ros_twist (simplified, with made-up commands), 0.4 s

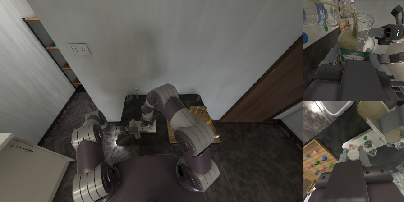R 408 -18 152, 1 0 -100, 40 91 1, 34. L 386 76 125, -10 -99 -4, -18 -3 98, 79. Base. Head -6 49. Camera 20 -6 892, 66 -7 -75, -10 -100 0

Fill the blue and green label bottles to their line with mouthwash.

right_twist: {linear: {x: 0.000, y: 0.000, z: 0.000}, angular: {x: 0.00, y: 0.00, z: 0.00}}
right_gripper: {position: 0.000}
left_twist: {linear: {x: 0.000, y: 0.000, z: 0.001}, angular: {x: 0.01, y: 0.02, z: 0.00}}
left_gripper: {position: 0.069}
cmd_vel: {linear: {x: 0.000, y: 0.000}, angular: {z: 0.000}}
head: {pan: 0.00, tilt: 0.00}
